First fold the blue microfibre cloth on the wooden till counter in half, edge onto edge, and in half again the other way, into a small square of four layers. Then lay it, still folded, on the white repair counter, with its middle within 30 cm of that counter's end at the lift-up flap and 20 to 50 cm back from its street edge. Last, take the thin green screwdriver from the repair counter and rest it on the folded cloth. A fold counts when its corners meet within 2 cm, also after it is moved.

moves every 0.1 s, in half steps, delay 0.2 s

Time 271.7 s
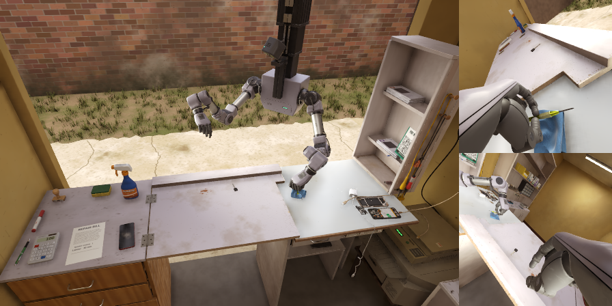C535 R470711594510598482548480415005t515532624i522561625m505543574r489540566l473538560e495717666 L599764534507600503597492524000t516463608i521448609m505455563r488457555l472460551e650744603

L500534500
L500528500
L500522500
L500518500
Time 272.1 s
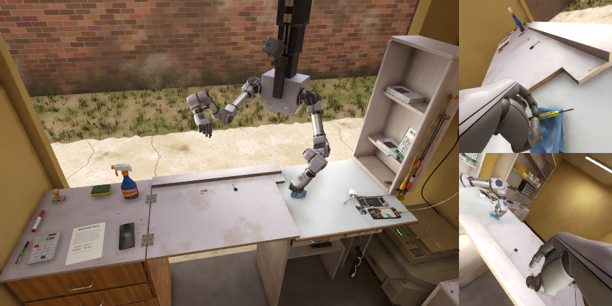C535 R470711594510598482548480415005t515532624i522561625m505543574r489540566l473538560e495717666 L599769534507600504597492524000t515463608i521448609m505455563r488457555l472460551e650746605

hold
hold
hold
hold
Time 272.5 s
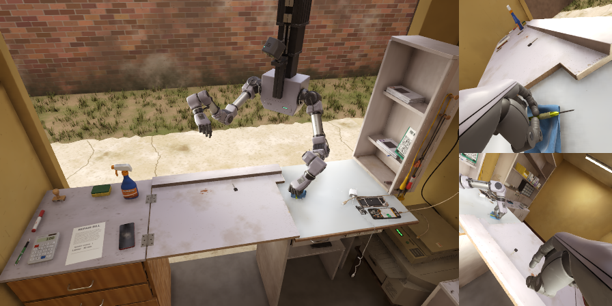C535 R470711594510598482548480415005t515532624i522561625m505543574r489540566l473538560e495717666 L599772534507600503597492524000t515463608i521448609m505455563r488457555l472460551e650746606

hold
L500504500
L500506500t501496498i500504498
Lt500499499i500501499
L500502500t500501500i500499500
hold
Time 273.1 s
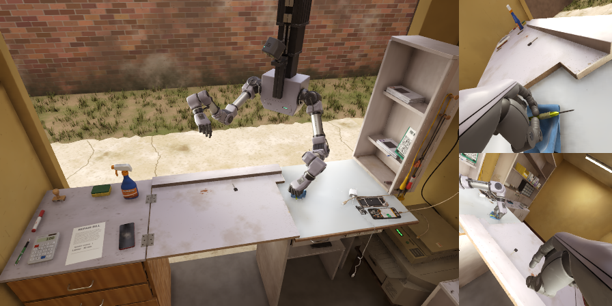C535 R470711594510598482548480415005t515532624i522561625m505543574r489540566l473538560e495717666 L599773534507600503597492524000t515463608i521448609m505455563r488457555l472460551e650747606

Lt500501500i500499500
Lt500501500
Lt500503500i500497500
Lt501506500i501493500m500501505r500502504l500501504
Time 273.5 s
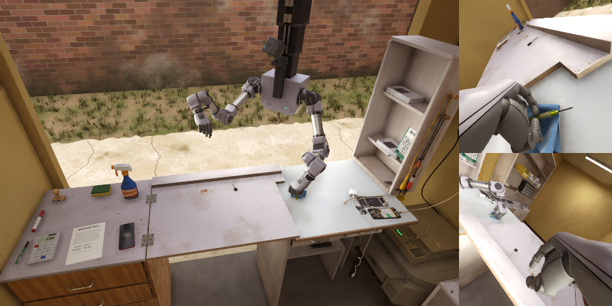C535 R470711594510598482548480415005t515532624i522561625m505543574r489540566l473538560e495717666 L599773534507600503597492524000t515464608i521446610m505455563r488457555l472460551e650747606

Lt501504500m500501506r500503506l501502505
Lm500500506r500502508l501502506
Li500498500m500500506l500501504
Lm500500505r500500504l500500503
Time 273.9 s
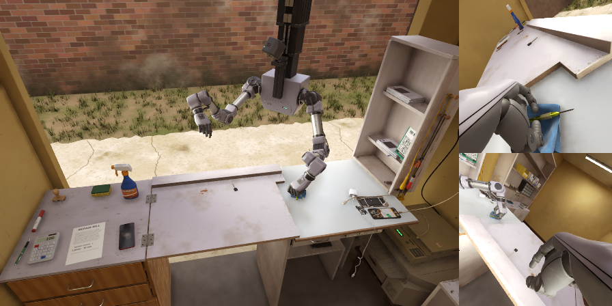C535 R470711594510598482548480415005t515532624i522561625m505543574r489540566l473538560e495717666 L599773534507600503597492524006t516469608i522440609m505456568r489459560l473462555e650747606

Lm500501504r500500503l500500502
hold
Lm500500501
hold
hold
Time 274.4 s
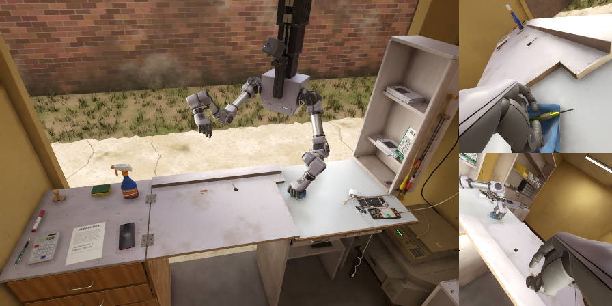C535 R470711594510598482548480415005t515532624i522561625m505543574r489540566l473538560e495717666 L599773534507600503597492524006t516469608i522438610m505456574r489460566l473462559e650747606

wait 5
L500486500
L500474500
L501468498
L505468496500498500500t500502500i500498500
L516464488499494502500t500505500i501494500
L527460476498492504500t500509501i501491500
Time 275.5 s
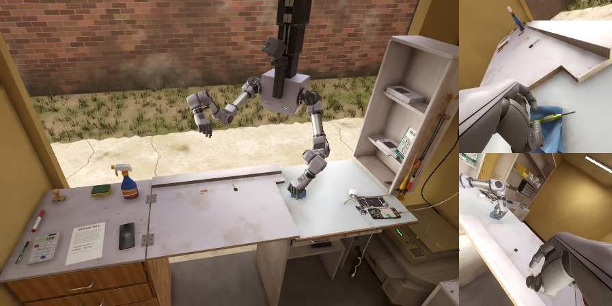C535 R470711594510598482548480415005t515532624i522561625m505543574r489540566l473538560e495717666 L599768533507600503597492524007t516469608i522438610m505456574r489460566l473462559e650745604

L542454464498488504500t500510501i501490500
L550448454497484505500t500511500i501490500
L553444452497482505500t500508501i501492501
L552448453497484505500t500505501
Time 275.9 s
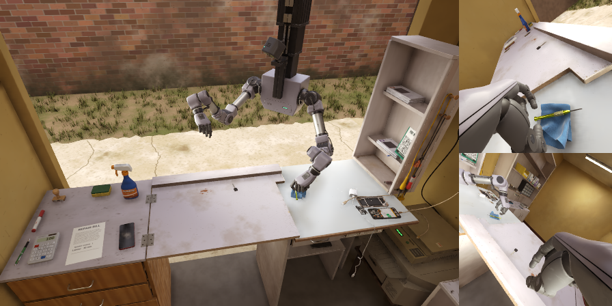C535 R470711594510598482548480415005t515532624i522561625m505543574r489540566l473538560e495717666 L605759528505600502595495531021t516479609i523428610m505456574r489460566l473462559e657739600

L544456460497486505500i500498501
L534468471497488505500
L520482484
L507494495
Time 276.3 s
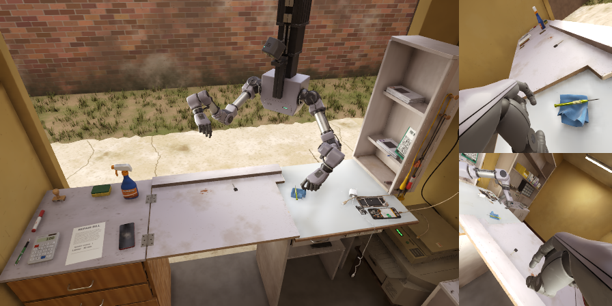C535 R470711594510598482548480415005t515532624i522561625m505543574r489540566l473538560e495717666 L615749519501600501591499542031t516485609i524422611m505456574r489460566l473462559e664731596

hold
hold
hold
Lt500502503i500497505
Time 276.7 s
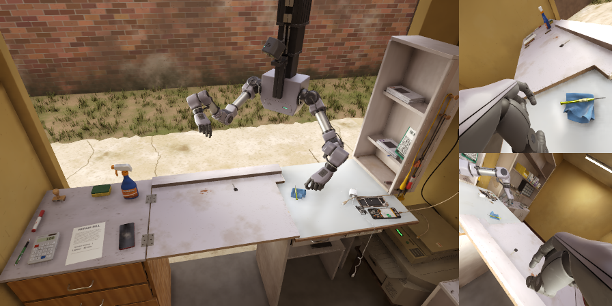C535 R470711594510598482548480415005t515532624i522561625m505543574r489540566l473538560e495717666 L617748517500600500590500543031t516485609i524422611m505456574r489460566l473462559e665731596

Lt500509511i501489513
Lt500519514i502480514
Lt500522510i502482508
Lt500517503i501487501
hold
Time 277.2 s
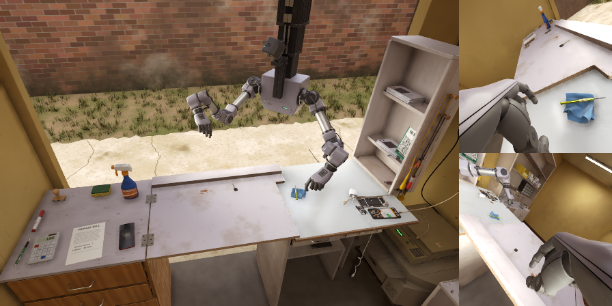C535 R470711594510598482548480415005t515532624i522561625m505543574r489540566l473538560e495717666 L617748517500600500590500543054t515499623i525404625m505456574r489460566l473462559e665731596

Lt500503499
hold
L497502501t500499500i500501500
L487514507498498504500t500496501i500505501
